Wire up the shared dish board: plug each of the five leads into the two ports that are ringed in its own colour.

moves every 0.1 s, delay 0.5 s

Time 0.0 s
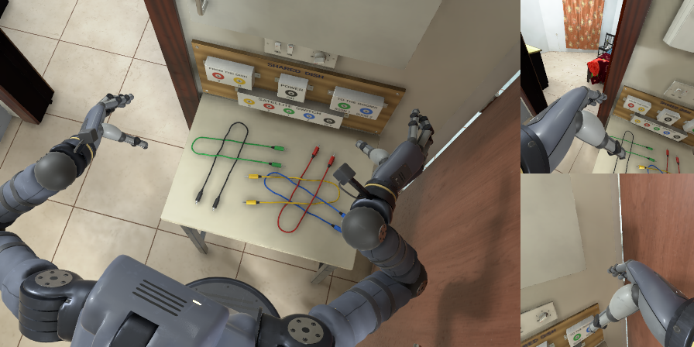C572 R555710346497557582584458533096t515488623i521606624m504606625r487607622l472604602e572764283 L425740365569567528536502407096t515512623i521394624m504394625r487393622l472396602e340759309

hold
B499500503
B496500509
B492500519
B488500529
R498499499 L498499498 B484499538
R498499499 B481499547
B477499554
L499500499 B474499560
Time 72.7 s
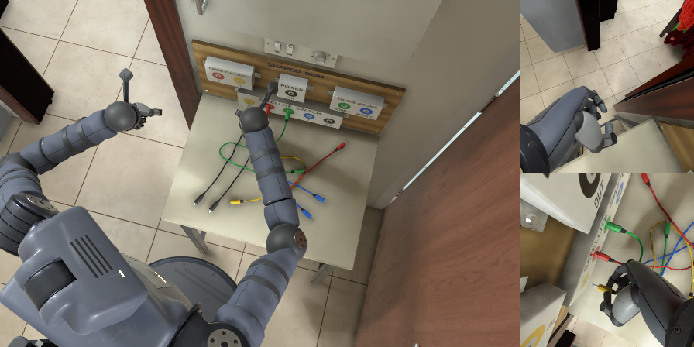C572 R481818405442561555565575486000t517537605i519557607m507544563r490542556l478542551e509775303 L419809404559575530580449468011t517471607i517435608m507457574r490460566l479461559e341785352

hold
hold
R499501502499502500500
R499501505499504500500
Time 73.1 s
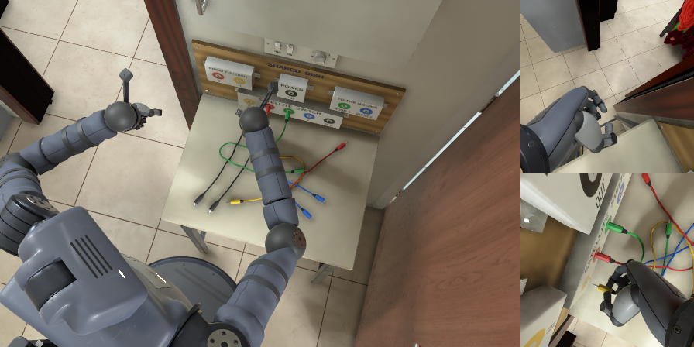C572 R481819405443561555565575485000t517537605i519557607m507544563r490542556l478542551e508775304 L419809404559575530580449468011t517471607i517435608m507457574r490460566l479461559e341785352

R499501507e497493506
R501501507500501500500e500491507
R502500506e501491506
R502500506e500492506
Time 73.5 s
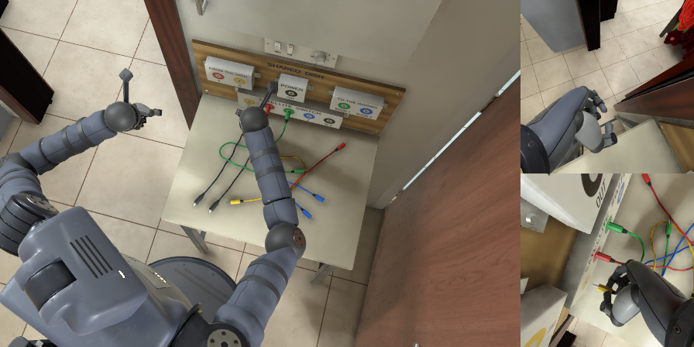C572 R481819405443561555565574485000t517537605i519557607m507544563r490542556l478542551e508775304 L419809404559575530580449468011t517471607i517435608m507457574r490460566l479461559e341785352

R501500505500500500500e500493505
R501500504e501494503
hold
L500500501
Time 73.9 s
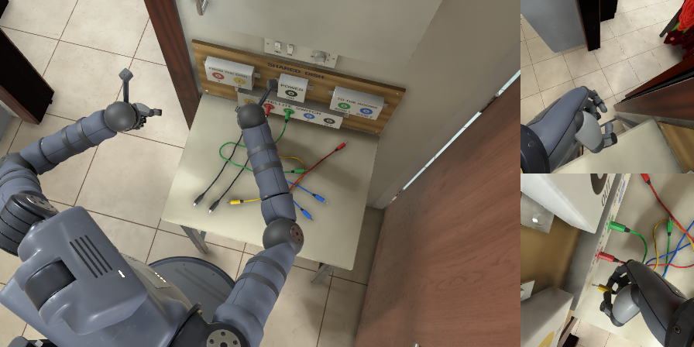C572 R481819408445561557565574482000t517537605i519557607m507544563r490542556l478542551e507771307 L419809404559575530580449468011t517471607i517435608m507457574r490460566l479461559e341786352

hold
hold
hold
R502499503498502501500
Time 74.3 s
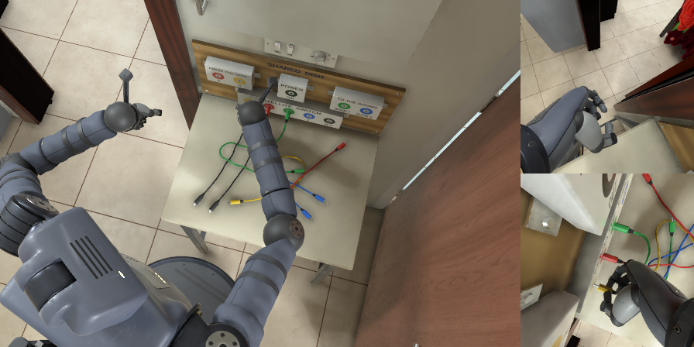C572 R481819409446561557564574482000t517538605i519557607m507544563r490542556l478542551e508769308 L419809403559575530580449468011t517471607i517435608m507457574r490460566l479461559e341786352

R503497504497505501500e497490508
R503497506497505501500e496488509
R503498507497505501500e494489509
R502499507497504500500e492489509
R502498508497503500500e491487510
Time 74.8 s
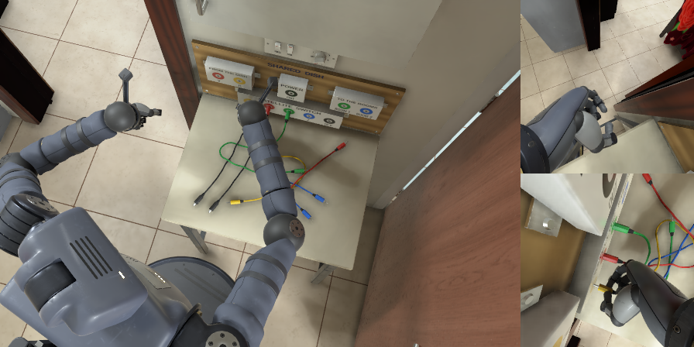C572 R481819409446562557564574480000t517538605i519557607m507544563r490542556l478542551e507769308 L419809404559575530580449468011t517471607i517435608m507457574r490460566l479461559e341786352

R503498510498502501500e490487510
R503498511e492489508
R503499510e493490507
R503499509e494491506
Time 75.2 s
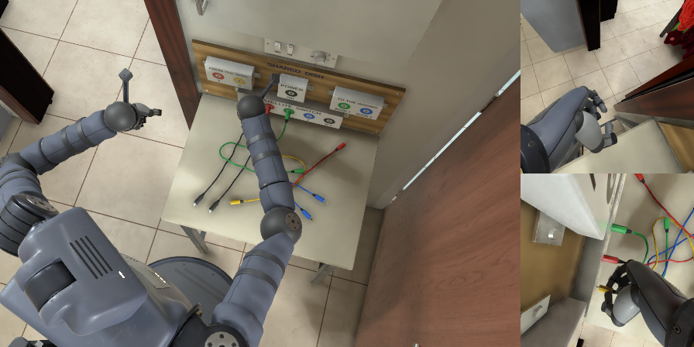C572 R482819411450564558561574471000t515538605i519557607m507544563r490542556l478542551e505765312 L418809403559575530580449468011t517471607i517435608m507457574r490460566l479461559e341786352

R504499511e492490507
R504500512e490490508
Re493492506
R503499508t510525482m500501500r500501499
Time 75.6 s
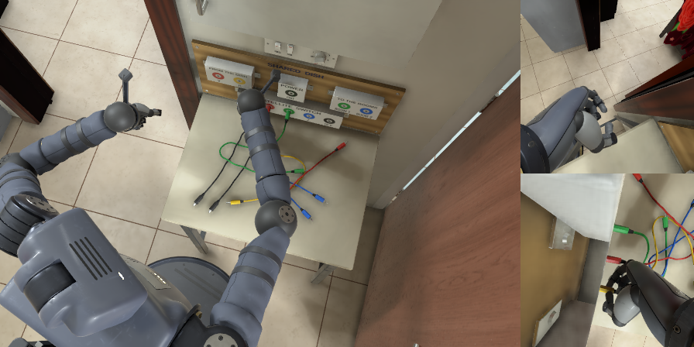C572 R482818413451565558560573468000t513539604i518558607m507544563r490542556l478542551e503761314 L418809403560575530580449468011t517471607i517435608m507457574r490460566l479461559e341785352

R502499505
R502499503501499500500e505496499
R501500501e507494499
R501500500e505497499
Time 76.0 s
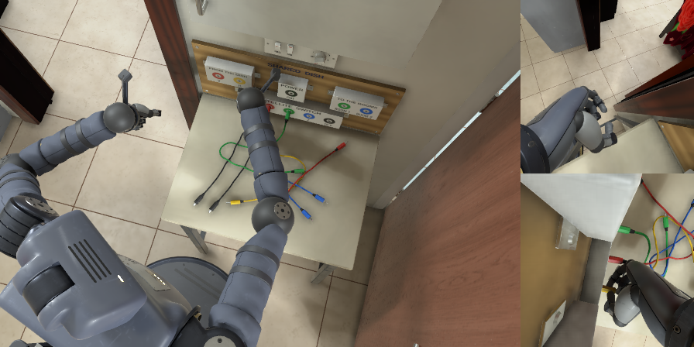C572 R482818414452565558560573468000t512540603i518559607m507544563r490542556l478542551e501758316 L418808403560574530580449468011t517471607i517435608m507457574r490460566l479461559e341785352

R501500500
hold
hold
R500500500500500500500
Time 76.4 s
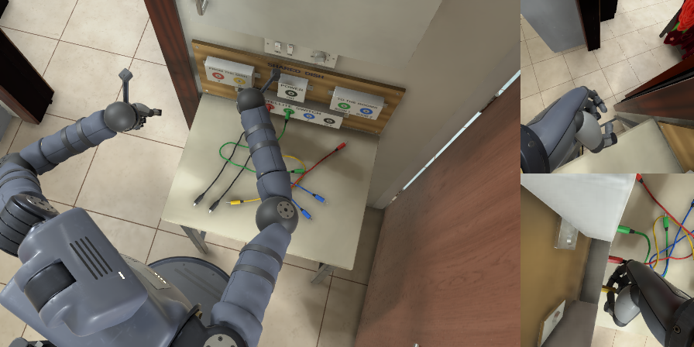C572 R482818413452565559560573468000t512540603i518559607m507545563r490543556l478542551e504758315 L418809404559575530580449468011t517471607i517435608m507457574r490460566l479461559e341785352

hold
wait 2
R500500500500500500500
hold
hold
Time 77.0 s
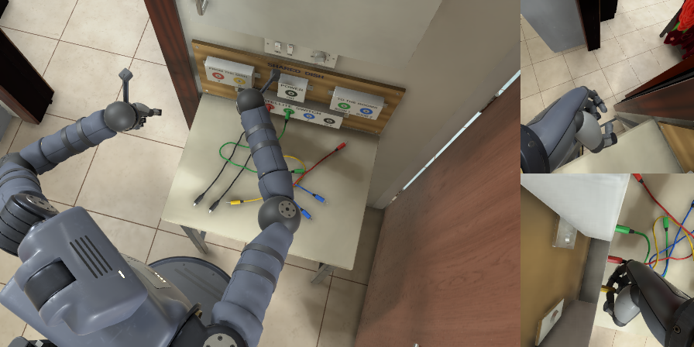C572 R482818413452565559560573468000t513540603i519558607m507545563r490543556l478542551e505758315 L419809404559575530580449468011t517471607i517435608m507457574r490460566l479461559e341785352

hold
Rt509525481i507470477
R501499500t508517489i505477485m500499503r500499502l500500501
Rt505502500i501494496m500499506r500499504l501498505
Rt504491503i499506500m500499509r500498509l501498507
R501499501501499501500t505489504i499507500r500499505l500499504
Rt503489503i499507500m500500505r500499503l500500502
Rt501496500i500505500m499500504r500500504l500500502
Ri499504500m499500503r500500505
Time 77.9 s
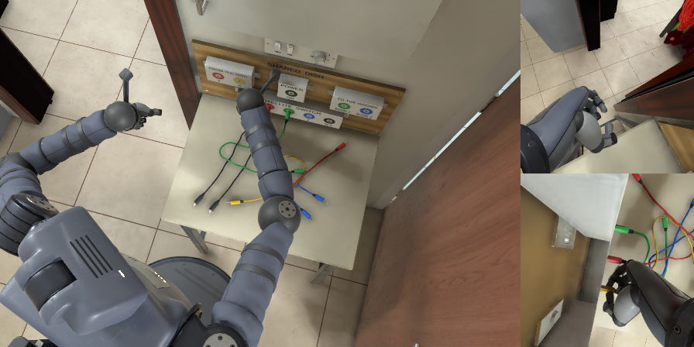C572 R483818413452565558560573468000t513538604i518558608m507544566r490542558l478541553e505758315 L419809404559575530580449468011t517471607i517435608m507457574r490460566l479461559e341785352

Rt499502499r500500505e502496501
Rm500500503l501499501
hold
R504502499
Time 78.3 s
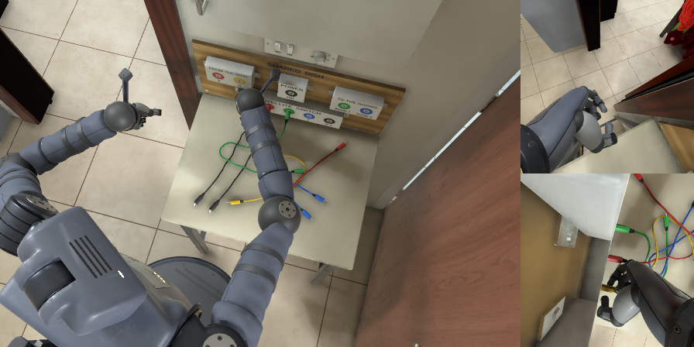C572 R482818413451564559560574469012t518527607i518565607m506544572r490540564l478540558e505758315 L418809404560575530580449468011t517471607i517435608m507457574r490460566l479461559e341785352

R504501497i500501501
R504497491500499499500m500500502r500500499
R504493483501498499500
R505488478503493497500m500500499
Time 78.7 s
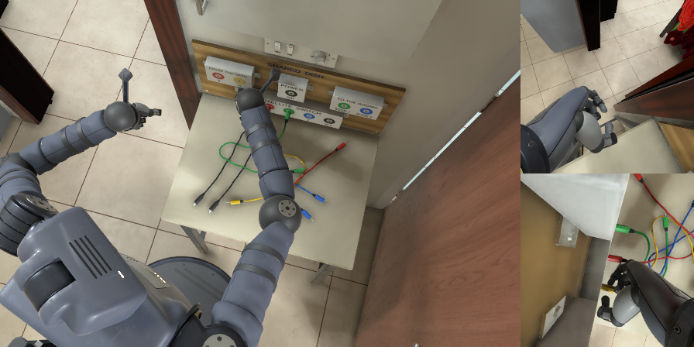C572 R482818413451564559560574469011t517529606i517566607m506544574r490540568l479539560e505756315 L418809404560575530580449468011t517471607i517435608m507457574r490460566l479461559e341785352

R504486476504488496500i500499499r500500498
R504486476505485495500
R503487476506484494500
R501488476506483494500
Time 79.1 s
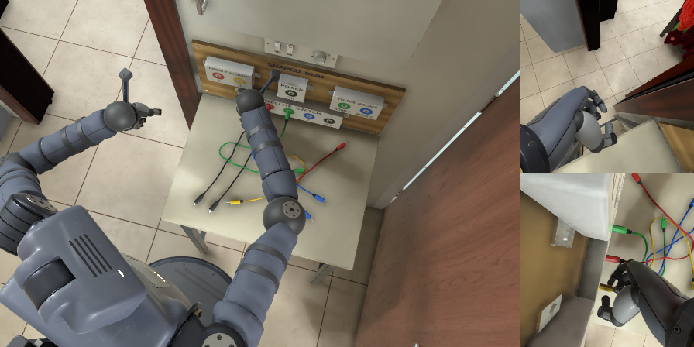C572 R482816410451565558561573470011t517529606i517567608m506543576r490540568l479539560e510757313 L418809404560575530580449468011t517471607i517435608m507457574r490460566l479461559e341785352

R501489476506483494500i500499500
R501490476506483494500
R500491476505483494500
R499492475506483494500e520494480
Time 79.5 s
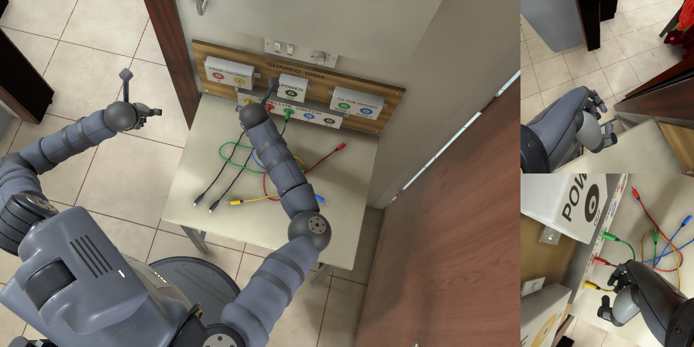C572 R484809399444564552572569492010t517529606i518566607m506543575r490540566l479539560e524757304 L419809404560575530580449468011t517471607i517435608m507457574r490460566l479461559e341785352

R499493475506483494500e519493480
R499494475506483494500e518494479
R498495475506483494500e516496479
R497498474506484494500e514497479
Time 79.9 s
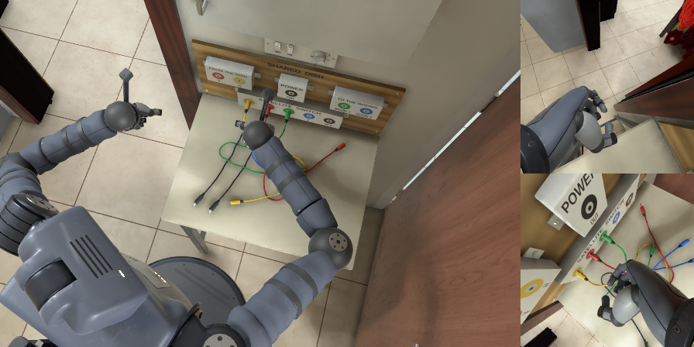C572 R484806389438566544576563513010t517529606i518565608m506543575r490540566l479539560e533755295 L419809404560575530580449468011t517471607i517435608m507457574r490460566l479461559e341785352

R497498474506484495500
R497499475506483495500
R497500475505483494500
R497499475505483494500
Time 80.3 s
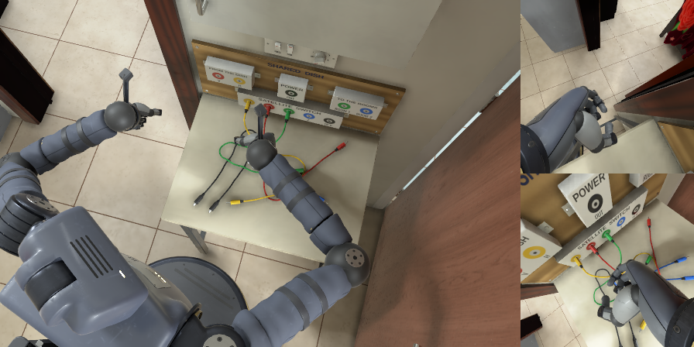C572 R483803377435568533575552541010t517529606i518565608m506543575r490540566l479539560e541753286 L419809404559575530580449468011t517471607i517435608m507457574r490460566l479461559e341785352

R497499475506484494500
R497499474506484494500
R497500474506483494500e509493480
R497501475506483494500e509492480
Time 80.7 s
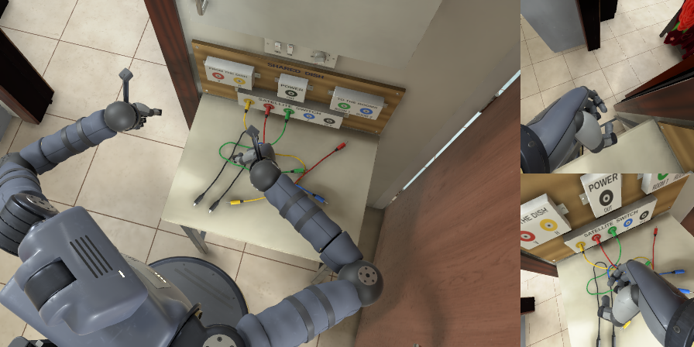C572 R482803367434571524567543560010t517529606i518565608m506543575r490540566l479539560e546752277 L419809404559575530580449468011t517471607i517435608m507457574r490460566l479461559e341785352

R498504475506483495500e507494480
R499507476506484495500
R501510478506484494500
R504516483506483494500
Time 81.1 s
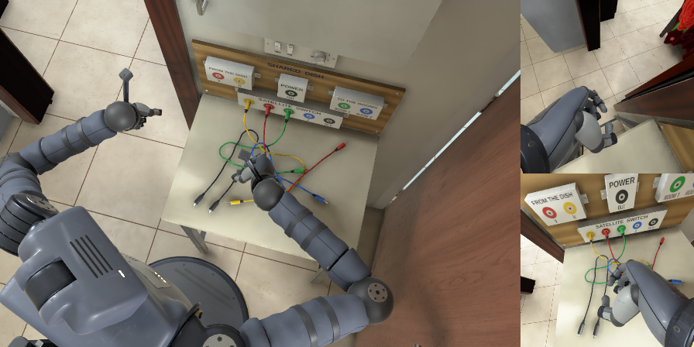C572 R480803355436575514554531578010t517529606i518565608m506543575r490540566l479539560e551750268 L419809404559575530580449468011t517471607i517435608m507457574r490460566l479461559e341785352

R506521490506483494500
R507524497505484494500
R507525502505484494500
R507525504506483494500e499493513
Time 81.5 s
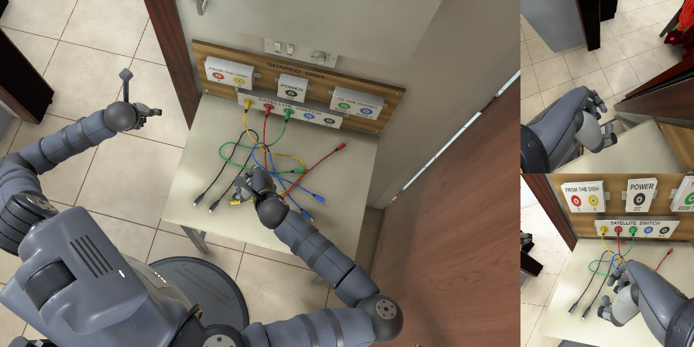C572 R480806345440580506535519592010t517529606i518565608m506543575r490540566l479539560e553748260 L419809404559575530580449468011t517471607i517435608m507457574r490460566l479461559e341785352

R506524504506484494500
R504524503506486495500
R501523501504489496500
R500519500502493497500
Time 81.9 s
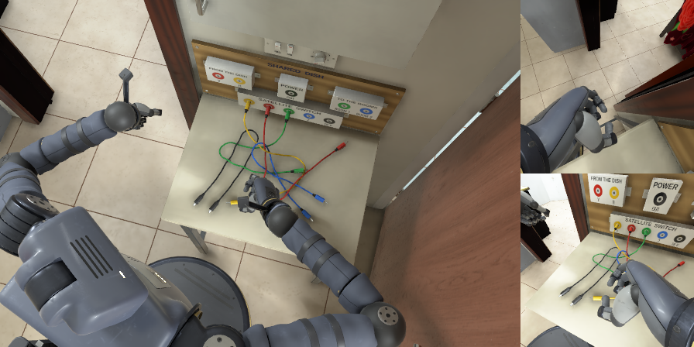C572 R483816342447585499513509599010t517529606i518565608m506543575r490540566l479539560e553748259 L419809404559575530580449468011t517471607i517435608m507457574r490460566l479461559e341785352

R499514500501497499500
R499510500
R500506500
R500502500
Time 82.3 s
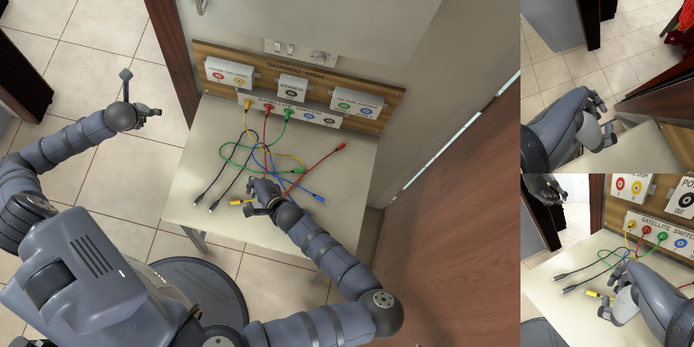C572 R485827343454589495491501600010t517529606i518565608m506543575r490540566l479539560e552746265 L419809404559575530580449468011t517471607i517435608m507457574r490460566l479461559e341785352

hold
hold
R499500500
R495503501
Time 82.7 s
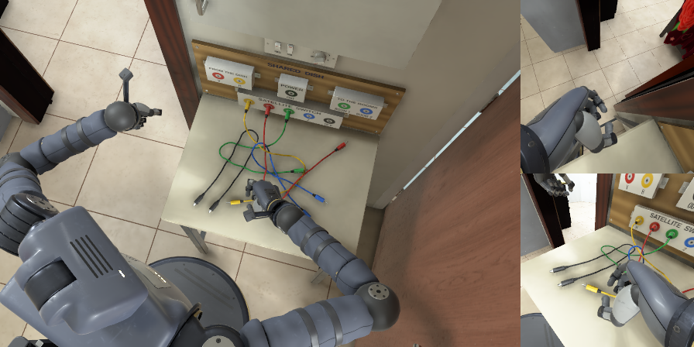C572 R485831343455589495489500599010t517529606i518565608m506543575r490540566l479539560e551748267 L419809404559575530580449468011t517471607i517435608m507457574r490460566l479461559e341785352

R490506503
R487510504
R486513504
R489515503
R492515502
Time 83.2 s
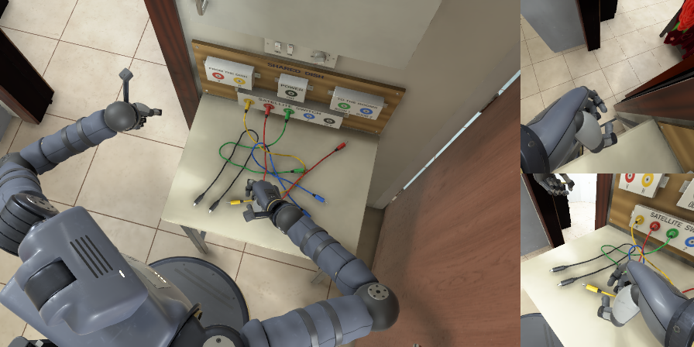C572 R483832344455589495489500599010t517529606i518565608m506543575r490540566l479539560e551749267 L419809404559575530580449468011t517471607i517435608m507457574r490460566l479461559e341785352

R496512501
R498508501
R500504501
hold
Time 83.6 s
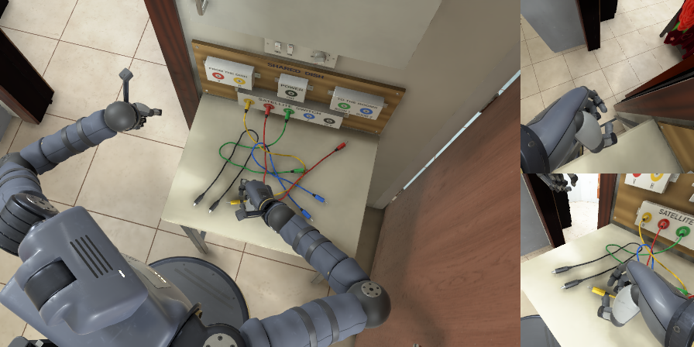C572 R478837345455589495489500599010t517529606i518565608m506543575r490540566l479539560e548756269 L419809404559575530580449468011t517471607i517435608m507457574r490460566l479461559e341785352

R500500499
hold
Rt500504500i500496500
Ri500495500
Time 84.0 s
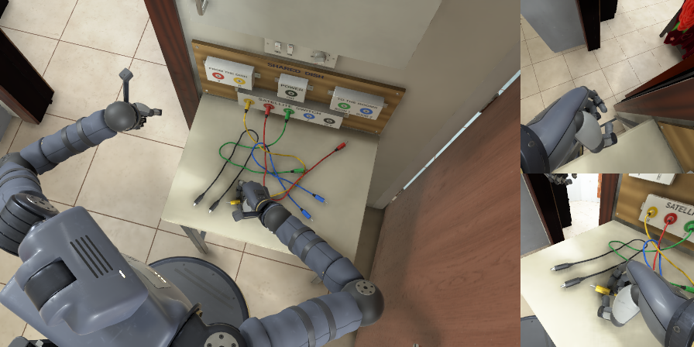C572 R477841346455589495489500599010t517529606i518565608m506543575r490540566l479539560e547760270 L419809404559575530580449468011t517471607i517435608m507457574r490460566l479461559e341785352

Rt500504500
Ri500495500
Rt500502500i500495500
Rt500502500i500495500
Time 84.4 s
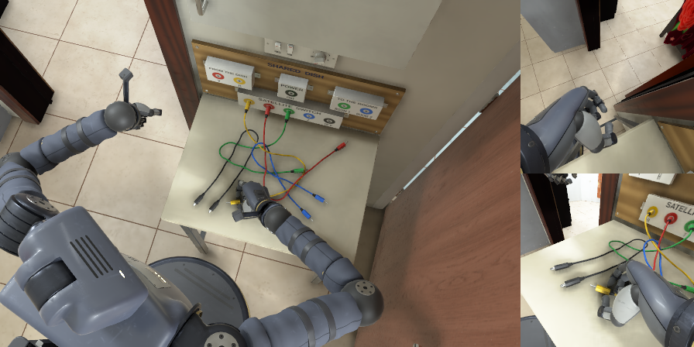C572 R477841346455589495489500599009t517530606i518564608m506543575r490540566l479539560e547760270 L419809404559575530580449468011t517471607i517435608m507457574r490460566l479461559e341785352

Rt501503497i501495497m500500499l500500499
Rt502516490i503484489m500500497r500500497l500500498
Rt504526481i506476480m500500497l501500497
Rt505529478i507473477m500500497r500500497
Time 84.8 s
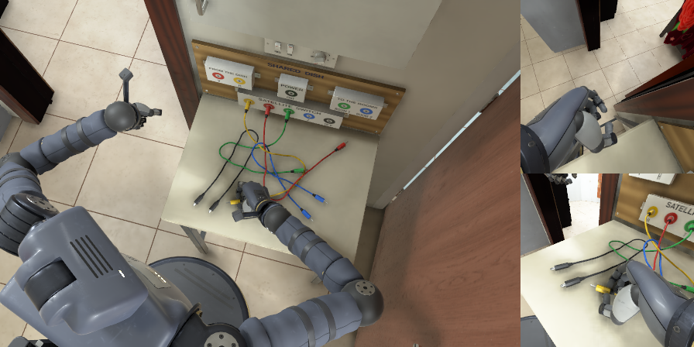C572 R477841346455589495489500599002t517534607i518559608m506543575r490540566l479539560e547760270 L419809404559575530580449468011t517471607i517435608m507457574r490460566l479461559e341785352

Ri506473477m500500497r500500497l501501497
Rt505529478m500500497r500500497
Rm500500497r500500497l500500498
Rm500500497r500500497l500500498
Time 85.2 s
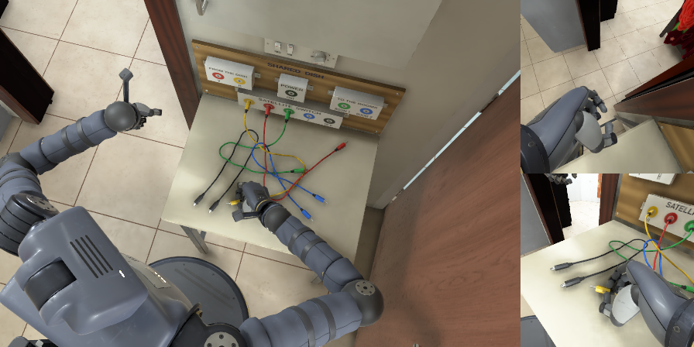C572 R477841346455589495489500599000t518536605i520557607m506543572r490540564l479539558e547760270 L419809404559575530580449468011t517471607i517435608m507457574r490460566l479461559e341785352

hold
Ri507472476m500500497r500501497l500501498
hold
hold
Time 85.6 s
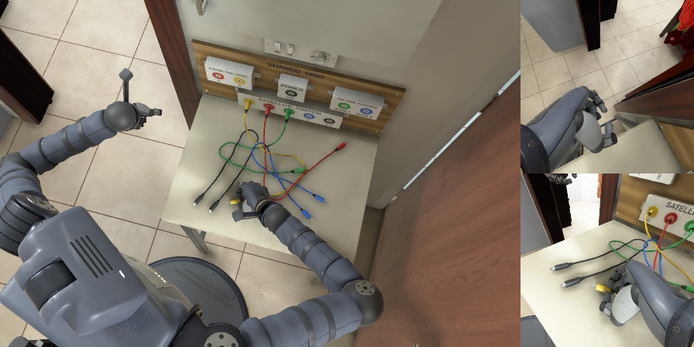C572 R477841346455589495489500599000t518537605i518557607m506543568r490540561l479540555e547760270 L419809404559575530580449468011t517471607i517435608m507457574r490460566l479461559e341785352

Rm500501498r499501499l500501499
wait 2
Rr500502499l500501499
hold
R501493500 L502500500
R504483501 L504501500501501499500
R505478503499505501500 L505501500501501498500
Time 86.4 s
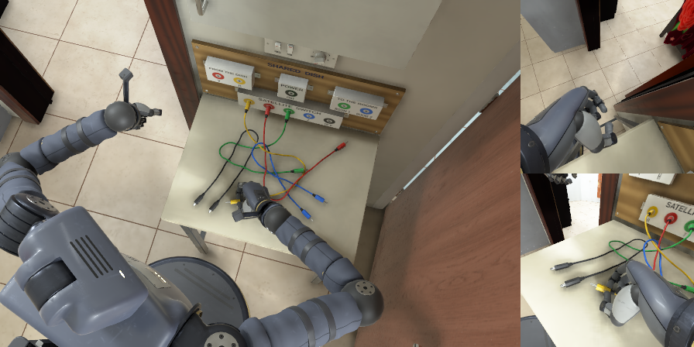C572 R477841346455589495489500599000t518537605i519557608m506544563r490542556l478542551e547760270 L419809404559575530580449468011t517471607i517435608m507457574r490460566l479461559e341785352

R504478505498511503500 L506501500501501497500
R503479508497515504500 L506501500501501497500
R502480510496517505500 L506501500501502497500
R501481512496518505500e497509497 L508502501502502497500
R500482514496518504500e496508501 L509503501502502496500
